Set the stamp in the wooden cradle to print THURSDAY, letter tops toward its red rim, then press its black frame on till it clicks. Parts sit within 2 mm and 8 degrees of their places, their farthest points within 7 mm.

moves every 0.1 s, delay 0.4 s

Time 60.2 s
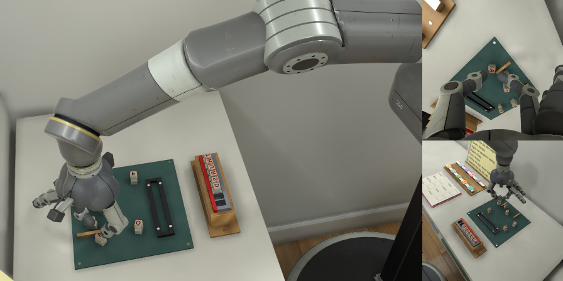C546 R438736417498600502415497552020t500477676i530625657m500521678r470624657e521612407

hold
R500506500
R500512500
R500513500
R500511500
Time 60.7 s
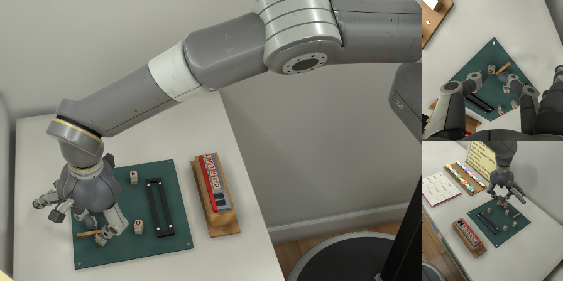C546 R438736417497600502415497552020t500477676i530625657m500521678r470624657e522612407

hold
hold
R500500500
hold
R500500500t500504500m500497500
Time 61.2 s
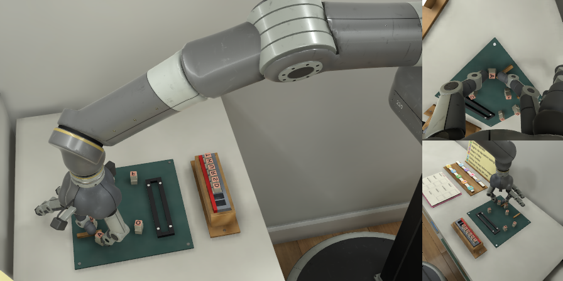C546 R438742417497600502415497552020t500477676i530625657m500521678r470624657e520616407

Rt500505500m500496500
hold
Rt500504500m500496500
Rt500503499i500499501m500496499r500499501
Rt500507497i500495505m500490496r500494505
